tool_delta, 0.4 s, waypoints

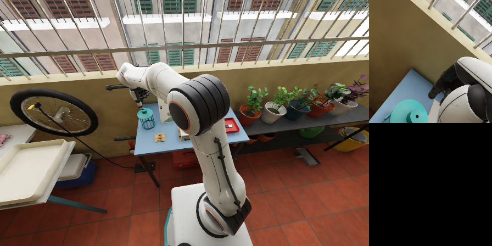R -280 519 626, 0 100 1, -21 0 98, 36, tips 22 27 176, 21 106 178, 9 62 105, -14 57 93, -30 55 85. Base. Head -9 49. Camera 1615, 0 75 66, 100 0 0

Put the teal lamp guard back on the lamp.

R499498556500500500499t500501500i500500500m500500500r500500500l500500500 B500500500 E500500
